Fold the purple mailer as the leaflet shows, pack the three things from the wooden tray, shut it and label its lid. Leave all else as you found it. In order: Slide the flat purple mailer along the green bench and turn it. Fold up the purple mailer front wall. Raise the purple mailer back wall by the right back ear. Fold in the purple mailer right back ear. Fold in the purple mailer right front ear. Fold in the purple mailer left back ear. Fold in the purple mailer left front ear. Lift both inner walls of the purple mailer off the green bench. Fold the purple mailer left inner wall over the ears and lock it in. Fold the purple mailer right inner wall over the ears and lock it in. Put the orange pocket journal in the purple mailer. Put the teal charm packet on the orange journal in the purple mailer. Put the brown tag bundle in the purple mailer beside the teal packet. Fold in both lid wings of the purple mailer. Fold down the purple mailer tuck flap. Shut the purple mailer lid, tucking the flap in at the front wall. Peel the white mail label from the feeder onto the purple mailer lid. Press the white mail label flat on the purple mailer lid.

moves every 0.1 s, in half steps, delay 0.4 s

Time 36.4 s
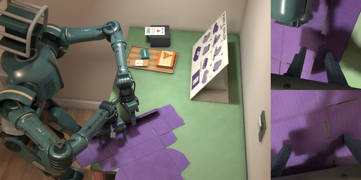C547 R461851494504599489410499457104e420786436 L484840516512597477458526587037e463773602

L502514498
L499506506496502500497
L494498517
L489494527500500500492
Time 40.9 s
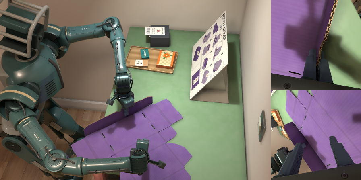C547 R495825470507563577487577438052e416795433 L475840532502600497446504584003e463768606

R466504486523494508503 L484450516500480500500
R466504486523494510500 L488450515500480502500e486466518
R468506485523494508500 L488450515500482502500
R473510489521494506500 L488450515500482500500
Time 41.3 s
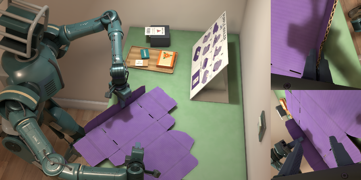C547 R487826467500549587484586452052e413798432 L471831537503600497431504573003e461762612

R479514494517496506500 L487452513500482500500
R488518501513496505500 L489464511500486500500
R497522508508498503500 L493476507500492502500
R506532515 L498488504500496500500
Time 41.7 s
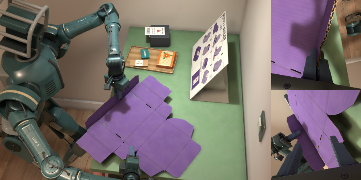C547 R480827463494532595480592467055e411802431 L468820540503600498421504561003e458755616

R510538519502500502500 L500496502500498500500
R512536519
R510528515
R505514510
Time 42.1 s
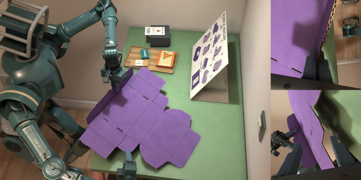C547 R477831463491522597477595477055e412806433 L466812543503600498415504553003e456751619

hold
R500500500
hold
R500500500
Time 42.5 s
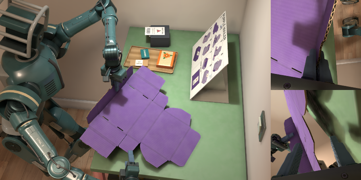C547 R479838467490521597477595478055e415810437 L466811543503600498415504552003e456751619

R499500510
R496502521500500500494
R494502535
R493498545500500502484
R495496545
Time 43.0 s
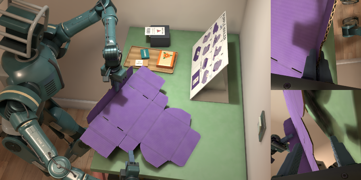C547 R479838468490521597477595477055e415810437 L466811543503600498415504552003e456751619

R498492538502500504487
R503488526505500510500
R505484513509502513485
R506480503512504517500e503512510
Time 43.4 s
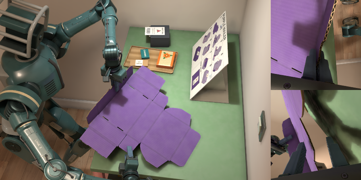C547 R478839476490521597476594477039e411811435 L466811543503600498415504552003e456751619

R504482500512504519491e501518512
R504486500508502515500e501514510
R502490502505502510500e502510504
R502494500
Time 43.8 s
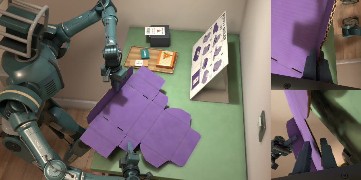C547 R479836481490515598469593482015e411812435 L466811543503600498415504552003e456751619

R500498500502500500500
hold
R500500500500500500490
hold
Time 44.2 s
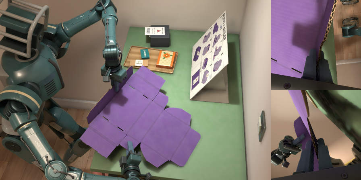C547 R479833481491509599459590488010e411816437 L466811543503600498415504552003e456751619

hold
hold
hold
hold
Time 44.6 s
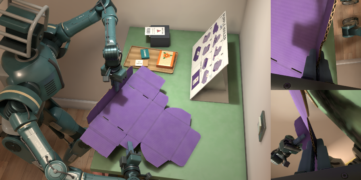C547 R479833481491508599459591488003e411816437 L466811543503600498415504552003e456751619

R504500500498498496500 L500504500
R508502499495498490500 L502510500502498500500
R516504502488496481500 L504516500502496500500
R523504504485494473500 L506522501500494500500
R527506505483494470500 L508526501500492500500
R529508507482492468500 L508528501500490500500e504506498
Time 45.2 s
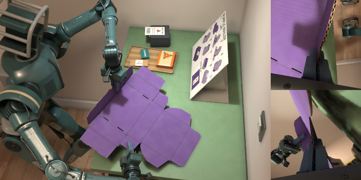C547 R480833481490510599461591487002e411815437 L466812543503600498414504552003e456751619

R529508507482492468500 L508526499500490500500e504506496
R527508507482492466500 L510526499498490500500e504508498
R527508507482492466500 L510526499498490500500
R529508509484492465500 L510524497498490500500
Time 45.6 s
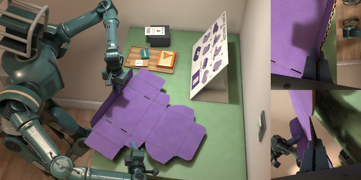C547 R485834482488522597480595476002e417813440 L467817543503600499412503547003e457753618

R527508509484492463500 L510526499498490500500
R527508511484492463500 L510526497498490500500
R527508511486492465500 L510526497498490500500
R527508511488492465500 L510526497498490500500
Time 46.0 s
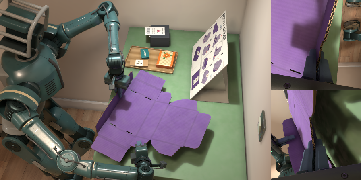C547 R491835483488536593506593465002e423809444 L469823543503600499409503541003e458755617

R525510511488492463500 L510528499498490500500
R526510513488490463500 L510526497498488500500
R526510513490490463500 L510526497498490502500
R523510512490492463500 L512526499498490502500
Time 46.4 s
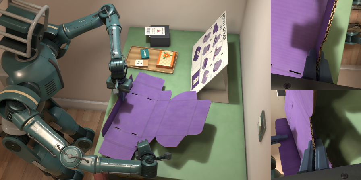C547 R497837485492547588532585457002e426806447 L471829543504600500406504534003e459758616

R523512512492492463500e495500494 L512526497498490500500e502510496
R523512512492490463500 L510526497498490500500e503510494
R521512512492490465500 L510526497498490500500e504512496
R519512512495492468500 L510524499498490500500e504512498
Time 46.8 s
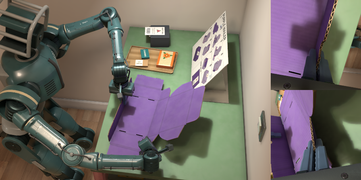C547 R502839488498555583556569455002e428806449 L474836543503600500404503526003e460761615

R515508508495494474500 L508516499498494500500
R511506505498496482500 L504510498498496500510
L502506498498498500505
L500502500498500500514
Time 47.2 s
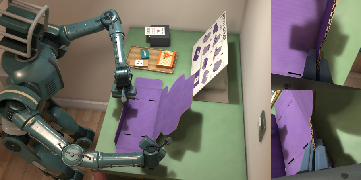C547 R507842490507559580576549457002e428806449 L476842542503600501402503519003e461764613

L498500502
L496498500500500500521
L496498500
L496498500500500500509
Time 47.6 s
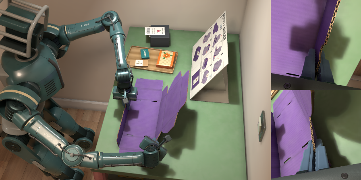C547 R508843491510560580581541459002e427807449 L477844542504600500401504516006e462765612

hold
hold
hold
hold
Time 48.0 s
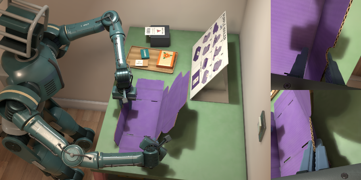C547 R508843491510559580581541459002e427807449 L476843542503600499401504516034e462765613

L498486504500500502505
R500500500500500496500 L499472510500500504513
R500500500499500492500 L500458518500500504500
R498500500499498486500 L501452528500498504500
R496498498497494476500 L509454547498494504500e485478548
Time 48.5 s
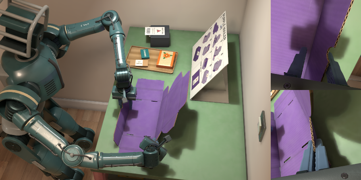C547 R508843491510559580581541459002e427807449 L476843542504600499401504516035e462765613

R494496501497490470500 L515462567498492502503e479482567
R494496501494490466500 L523470584496486502500e474490579
R494496501494490464500 L528476596496482502503
R492496499494490466500 L535486599498476502500
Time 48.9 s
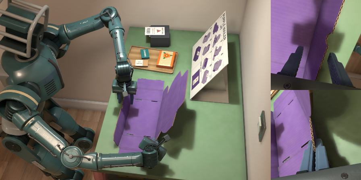C547 R508843491512559580584537460002e426808448 L476835546501600499401501515048e460762618

R492496499494490466500 L541496598500470502504
R494498499494488466500 L543500598500466502500e468508562
R494500501492488467500 L540502592500464500500e471508551
R494500501492488467500 L534504571500464500500e480508534
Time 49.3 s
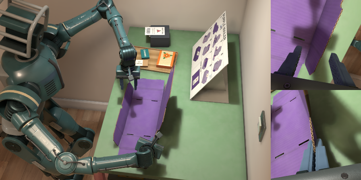C547 R507842491520557580593515466002e420812443 L481828564499600496400499505054e454759635

R494502501492488467500 L529510549500464502500e490506517
R494502499491488469500 L523512526502464502500
R494500501491486469500 L517514510502462500500
R494502501491486469500 L514516502502462500500
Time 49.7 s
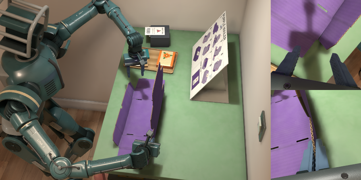C547 R505841492527554579596490474002e415814440 L490827585499600495402498480058e448762649

R496504500489488469500 L514516500502464502500
R496504500487488469500 L514516500502464502500
R494502501487486469500 L512516503502464500500
R494504501487486469500e485504492 L512516503502464500500e507496489
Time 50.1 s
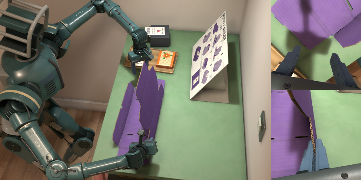C547 R504841492532552579593466485002e412817438 L495830592500600495411497454058e447763651

R494506501485488469500 L514514500502464500500
R496508500483488470500 L514514500502464500500
R496508502483486472500 L512516503502464502500
R496506502481486474500 L514516502502464502500
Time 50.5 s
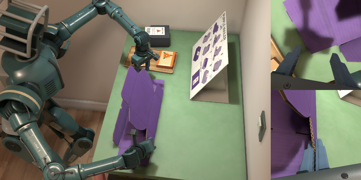C547 R503842492536552578583445498002e408819437 L498833593500600497428498431058e448764649

R496506502479488474500 L514516500502464500500
R496508502477490474500 L514516502502464500500
R496510502477490474500 L512514503502466500500
R496510502480492480500 L510510501502472500500e505496489
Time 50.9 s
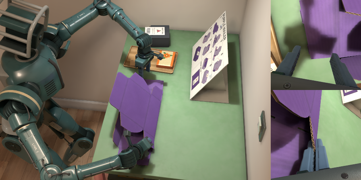C547 R502844492540552576568428513002e406820436 L501836593500600498450498413058e450764647

R498508502486494485500 L506508501500482500500
R498506502491498491500 L504504502500492500500
hold
R500506500
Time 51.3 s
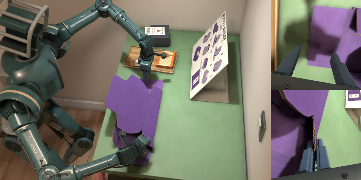C547 R501844493543554572552420529006e404820435 L504840593500600500475500403058e452765644

hold
hold
hold
hold
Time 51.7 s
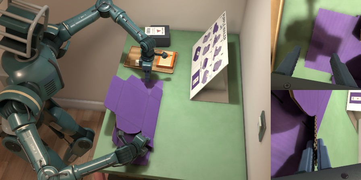C547 R500844493545555570547418534007e403820434 L505841594500600500484500401058e452765643

hold
hold
R502502500502502504500
R502502500507504507500
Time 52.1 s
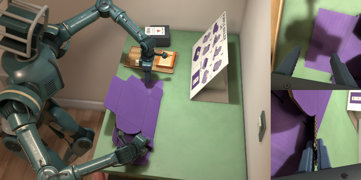C547 R500845493545555570546419535007e403820434 L505841594500600500484500401058e452765643

R504500498512506515500
R504496496518508520500
R506494497521510524500
R506496497519512526500e510492503
